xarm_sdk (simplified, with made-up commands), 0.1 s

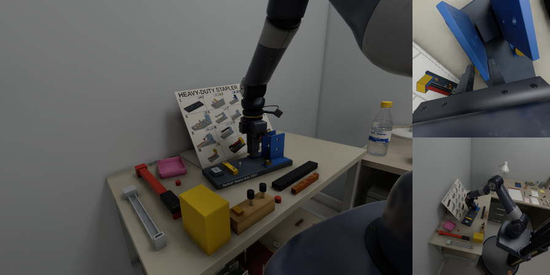R 569 -91 42, 0 0 -100, -99 13 0, 31. Camera 23 268 318, 90 -31 -31, -35 -93 -8
arm.set_servo_cartesian([569.0, -90.8, 42.1, -179.9, 0.1, -97.2])
arm.set_gripper_position(237)

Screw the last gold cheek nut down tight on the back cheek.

arm.set_servo_cartesian([568.8, -91.1, 41.4, -179.9, 0.1, -73.5])
